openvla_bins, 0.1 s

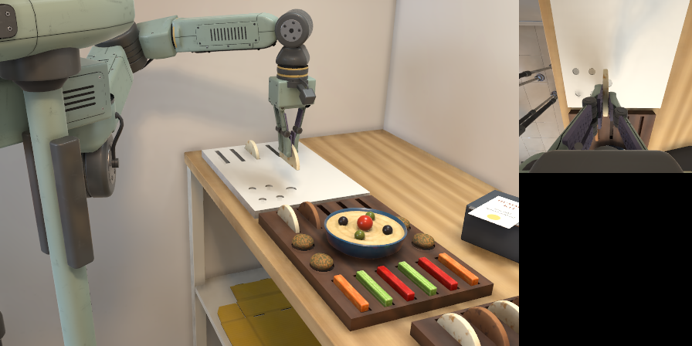R 64 -58 1199, -2 92 38, 93 -13 35, 8. Base. Camera 517, 2 -93 -38

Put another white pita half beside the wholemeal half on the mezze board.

137 135 114 128 128 128 13 128 128 128
